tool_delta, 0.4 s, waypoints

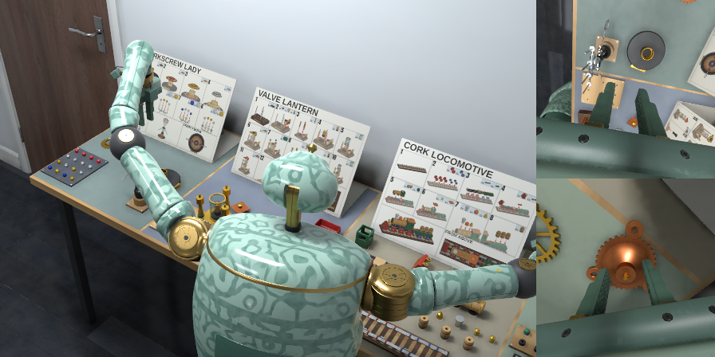R 811 1267 1227, 0 100 -1, -29 1 96, 42. L -345 1015 1620, -1 100 -1, 57 1 82, 28. Base. Camera 1299, 1 60 80, 100 -2 0

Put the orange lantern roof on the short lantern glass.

R500500500500499500458 L500500500 B500500500
